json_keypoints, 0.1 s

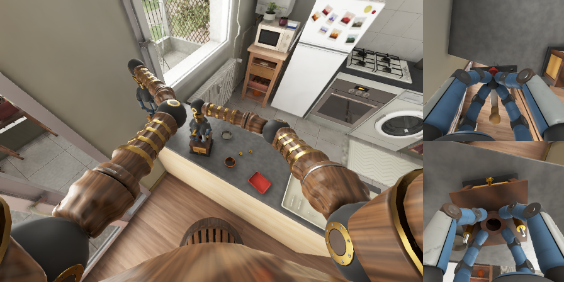R 712 45 1031, -1 0 -100, 93 37 -1, 42, tips 0 -30 177, 31 -4 177, 4 31 177, -31 2 177. L 853 345 1172, -1 0 -100, 50 -86 0, 17, tips 0 17 178, 18 -1 178, 0 -20 179, -19 0 179. Base. Camera 113 -2 1865, 56 -2 -83, -4 -100 0
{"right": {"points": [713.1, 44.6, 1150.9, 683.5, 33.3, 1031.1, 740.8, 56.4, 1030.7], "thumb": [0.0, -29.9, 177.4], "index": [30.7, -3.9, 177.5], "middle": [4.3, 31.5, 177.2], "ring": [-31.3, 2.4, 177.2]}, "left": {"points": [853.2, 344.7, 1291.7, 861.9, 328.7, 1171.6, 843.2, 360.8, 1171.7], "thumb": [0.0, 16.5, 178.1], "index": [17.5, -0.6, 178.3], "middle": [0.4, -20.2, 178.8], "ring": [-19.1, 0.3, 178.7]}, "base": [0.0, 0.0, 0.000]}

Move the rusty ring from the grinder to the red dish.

{"right": {"points": [712.7, 45.4, 1152.9, 695.8, 28.9, 1032.9, 729.4, 62.0, 1032.9], "thumb": [0.0, -2.7, 161.3], "index": [-7.3, 1.1, 153.5], "middle": [-1.7, -5.5, 154.2], "ring": [5.7, -2.6, 154.2]}, "left": {"points": [853.2, 344.7, 1292.4, 857.8, 335.4, 1172.4, 846.9, 354.0, 1172.5], "thumb": [-2.0, 6.6, 172.9], "index": [-0.1, -6.3, 168.7], "middle": [-4.4, 14.8, 152.8], "ring": [10.9, -9.7, 158.6]}, "base": [0.0, 0.1, 0.000]}
